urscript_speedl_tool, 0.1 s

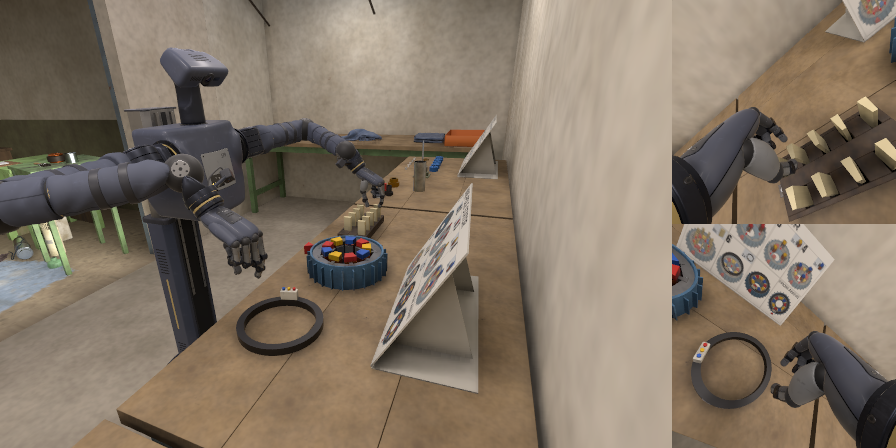R -189 338 635, 0 100 0, 93 0 -37, 18, tips 15 23 124, 15 70 126, 7 44 74, -10 41 66, -21 39 59. L 125 414 1264, 4 100 -2, -92 4 39, 18, tips 15 -24 125, 15 -70 125, 6 -43 74, -10 -40 66, -21 -40 59. Base. Camera 505, -1 36 93, 100 4 0

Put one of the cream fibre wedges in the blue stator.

speedl(in_tool([0.000, 0.000, 0.000, 0.00, 0.00, 0.00]), a=5) # right
rq_move(207) # right
set_thumb([0.000, 0.000, 0.000]) # right
set_index([0.000, 0.000, 0.000]) # right
set_middle([0.000, 0.000, 0.000]) # right
set_ring([0.000, 0.000, 0.000]) # right
set_little([0.000, 0.000, 0.000]) # right
speedl(in_tool([0.003, 0.006, 0.043, 0.00, 0.00, 0.00]), a=5) # left
rq_move(229) # left
set_thumb([0.000, 0.000, 0.000]) # left
set_index([0.000, 0.000, 0.000]) # left
set_middle([0.000, 0.000, 0.000]) # left
set_ring([0.000, 0.000, 0.000]) # left
set_little([0.000, 0.000, 0.000]) # left
set_base([0.000, 0.000, 0.00])
